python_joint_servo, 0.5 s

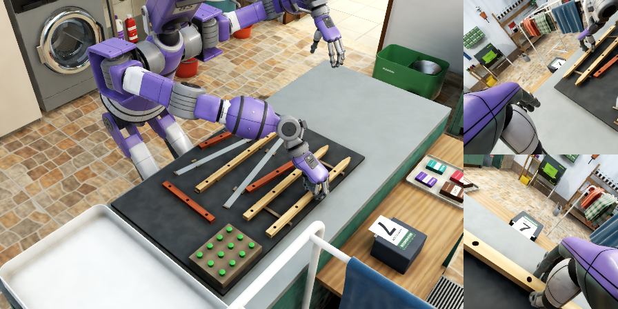R joints 130 3 -118 47 86 -49 53, 734 -9 39, 0 0 -100, 100 2 0, 20, tips 15 29 125, 23 64 126, 6 65 125, -10 41 66. L joints 122 85 -59 106 94 -83 8, 472 387 229, 0 0 -100, -97 25 0, 96, tips 15 12 123, 21 -106 124, 4 -106 125, -13 -107 122. Torso joints 340. Base. Camera 1208 -872 1007, -52 55 -65, 73 68 0
right.servo_j([2.275, 0.051, -2.066, 0.824, 1.495, -0.851, 0.917])
right.gripper.move(0.020)
right.move_thumb(0.015, 0.029, 0.125)
right.move_index(0.023, 0.064, 0.126)
right.move_middle(0.006, 0.065, 0.125)
right.move_ring(-0.010, 0.041, 0.066)
left.servo_j([2.135, 1.478, -1.031, 1.847, 1.634, -1.447, 0.142])
left.gripper.move(0.096)
left.move_thumb(0.015, 0.012, 0.123)
left.move_index(0.021, -0.106, 0.124)
left.move_middle(0.004, -0.106, 0.125)
left.move_ring(-0.013, -0.107, 0.122)
torso.move(0.340)
base.move(0.000, 0.000, 0.000)

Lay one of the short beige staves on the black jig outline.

right.servo_j([2.273, 0.051, -2.065, 0.821, 1.495, -0.850, 0.916])
right.gripper.move(0.001)
right.move_thumb(0.016, 0.043, 0.121)
right.move_index(0.023, 0.053, 0.124)
right.move_middle(0.006, 0.058, 0.124)
right.move_ring(-0.010, 0.041, 0.064)
